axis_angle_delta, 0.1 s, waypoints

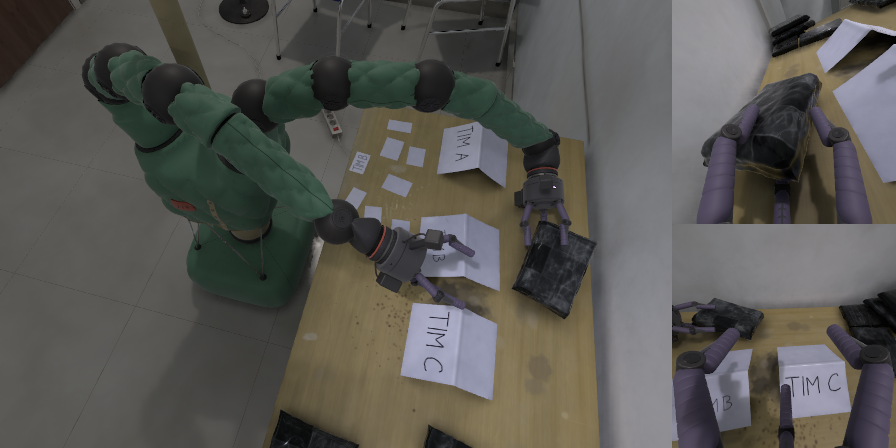R 325 664 182, 10 94 -34, 84 10 53, 102. L 132 872 56, 96 16 -22, 17 -98 7, 66. Camera 587 512 825, -45 -12 -89, -25 97 0

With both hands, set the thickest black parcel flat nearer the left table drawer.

right position: 0.1 0.0 0.0; gripper: 10.2
left position: 0.0 0.0 -0.4; rotation: -0.31 0.91 0.29 2.1; gripper: 9.4
